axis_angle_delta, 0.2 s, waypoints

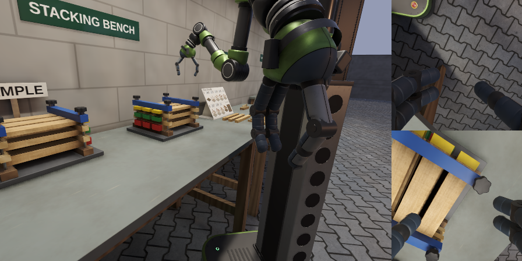R 288 -518 340, 0 0 -100, -98 17 0, 79, tips 0 -49 145, 12 47 147, -12 48 146. L 296 476 259, 0 0 -100, -9 100 0, 37, tips 0 28 145, 12 -26 146, -12 -27 147. Base. Camera 460 709 354, -18 -94 -28, -98 18 4

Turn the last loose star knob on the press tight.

done
